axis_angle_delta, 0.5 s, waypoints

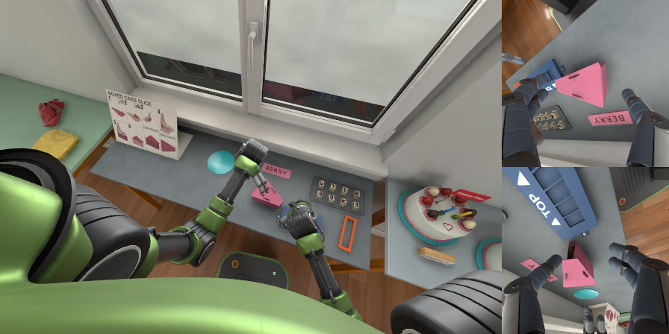R 363 -89 129, 14 25 -96, -87 49 0, 69, tips 0 -44 146, 12 43 147, -12 42 146. L 457 70 161, -24 -28 -93, 61 70 -37, 111, tips 0 65 146, 12 -64 147, -12 -64 146. Base. Camera 97 14 960, 48 10 -87, 21 -98 0

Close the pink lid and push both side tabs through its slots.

right position: -1.3 0.1 1.4; rotation: -0.79 0.61 0.03 2.8; gripper: 7.0; thumb: 0.0 0.0 0.0; index: 0.0 0.0 0.0; middle: 0.0 0.1 0.0
left position: 0.0 0.1 0.1; rotation: -0.21 0.47 -0.86 0.4; gripper: 11.2; thumb: 0.0 0.0 0.0; index: 0.0 0.0 0.0; middle: 0.0 0.0 0.0
base: 0.0 0.0 0.0
